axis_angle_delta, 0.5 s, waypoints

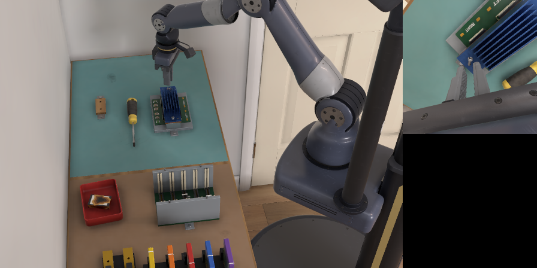R 615 17 81, 1 1 -100, -27 96 1, 14. Base. Camera -256 1214 1245, 38 -61 -69, -85 -53 0

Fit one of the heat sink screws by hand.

position: -0.1 0.0 -0.1; rotation: -0.01 0.01 -1.00 24.2
